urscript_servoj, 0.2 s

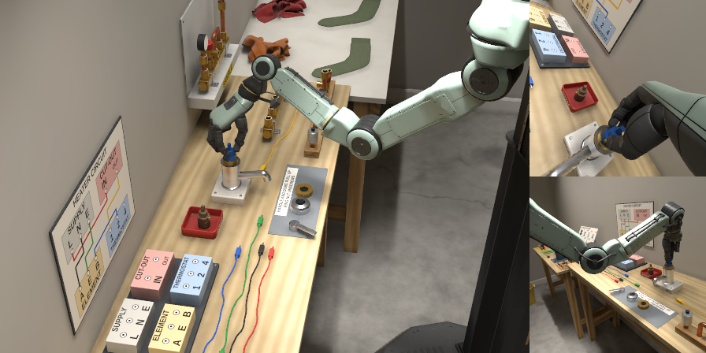R joints 41 39 78 28 -92 -44, 653 -361 164, 0 0 -100, 98 18 0, 15, tips 19 37 149, 31 69 150, 8 73 150, -13 52 68. Torso joints 696. Base. Camera 866 1448 1471, -14 -78 -61, -98 18 -1
servoj([0.7233, 0.6870, 1.3627, 0.4947, -1.6091, -0.7693])
rq_move(221)
set_thumb([0.019, 0.037, 0.149])
set_index([0.031, 0.069, 0.150])
set_middle([0.008, 0.073, 0.150])
set_ring([-0.013, 0.052, 0.068])
set_torso([0.696])
set_base([0.000, 0.000, 0.0000])

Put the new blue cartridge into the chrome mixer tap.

servoj([0.7221, 0.6802, 1.3589, 0.4943, -1.5977, -0.7736])
rq_move(254)
set_thumb([0.019, 0.045, 0.146])
set_index([0.030, 0.067, 0.149])
set_middle([0.008, 0.067, 0.147])
set_base([0.000, 0.000, 0.0004])
